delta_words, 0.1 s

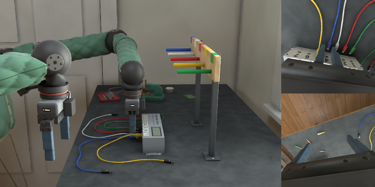R -202 355 786, 0 100 0, 8 0 100, 110. L -32 483 1207, 0 100 0, -1 0 100, 20. Camera 528, 0 28 96, 100 1 0

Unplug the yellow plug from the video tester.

R right 0 tipaway 0 L right 12 up 12 near 16 tipaway 0
